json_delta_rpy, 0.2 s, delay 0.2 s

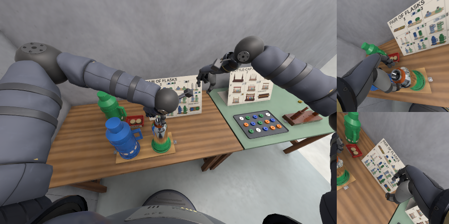R 574 -129 1156, 0 0 -100, 80 59 0, 27, tips 15 17 124, 15 76 125, 7 43 74, -10 40 66, -21 39 59. L 447 74 1061, -3 -2 -100, -80 -60 4, 60, tips 14 -9 125, 23 -84 126, 6 -85 126, -10 -42 59, -22 -41 53. Base. Camera 128 5 1482, 65 5 -76, 7 -100 0

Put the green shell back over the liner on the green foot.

{"right": {"grip": 0.29}, "left": {"position": {"x": -0.3, "y": -0.3, "z": 0.9}, "grip": 0.82, "ring": {"ring_x": 0.0, "ring_y": -0.9, "ring_z": 1.1}, "little": {"little_x": 0.2, "little_y": 0.0, "little_z": 2.6}}}
